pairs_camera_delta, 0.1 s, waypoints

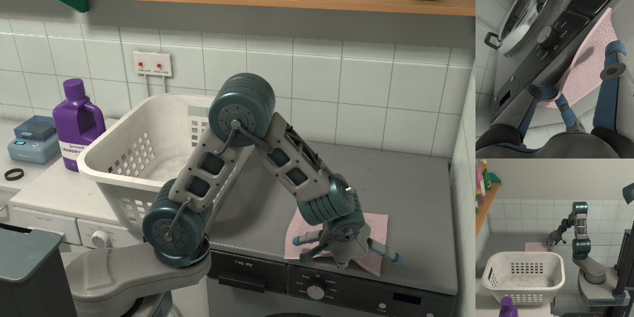R 249 213 1142, 22 45 87, 25 -88 40, 0, tips 0 -8 159, 114 0 146, 0 11 160, -114 0 146. Camera 811, -3 -86 -51

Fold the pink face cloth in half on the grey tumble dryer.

position x=+7 y=-14 z=+10 rotation rx=-4.6 ry=-0.4 rz=+0.9 grip=+1 thumb thumb_x=+0 thumb_y=+11 thumb_z=-6 index index_x=-2 index_y=+0 index_z=+1 middle middle_x=+0 middle_y=-15 middle_z=-8 ring ring_x=+2 ring_y=+0 ring_z=+1
